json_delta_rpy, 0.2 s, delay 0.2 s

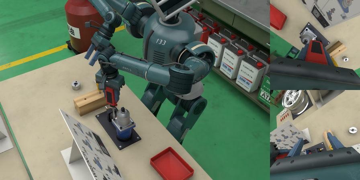R 397 -99 322, 68 9 -73, -17 -95 -27, 80. L 401 109 262, -2 -1 -100, 49 -87 0, 42. Base. Camera 808 954 1163, -39 -62 -68, -85 53 -1

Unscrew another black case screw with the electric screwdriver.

{"left": {"position": {"x": 0.5, "y": 0.4, "z": 0.5}, "grip": 0.24}}
